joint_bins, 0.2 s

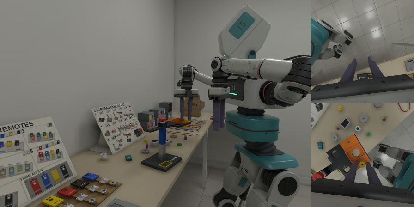R joints 116 26 -100 108 -68 83 161, 390 -60 220, 2 3 -100, -99 -14 -2, 34. L joints 112 59 -88 129 -68 99 -149, 321 221 238, -1 0 -100, 66 75 0, 45. Torso joints 353. Base. Camera 658 953 429, -9 -99 -12, -100 9 0

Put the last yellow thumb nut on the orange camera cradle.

133 128 133 122 135 136 122 91 128 128 128 128 128 128 128 89 128 128 128 128
